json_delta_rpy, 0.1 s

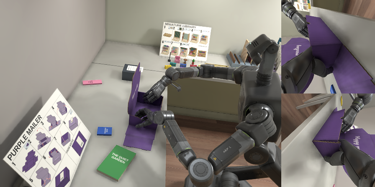R 616 -83 807, 66 4 -75, -7 100 -1, 9, tips 18 43 124, 21 67 125, 4 68 125, -13 67 121, -27 67 109. L 602 150 801, 72 14 -68, -14 99 6, 25, tips 15 -27 124, 21 -67 125, 4 -66 125, -13 -67 121, -27 -69 109. Base. Camera 367 1104 1658, 20 -81 -56, -95 -30 9

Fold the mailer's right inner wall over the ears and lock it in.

{"right": {"grip": 0.00}, "left": {"position": {"x": 1.1, "y": -0.2, "z": -1.4}}}
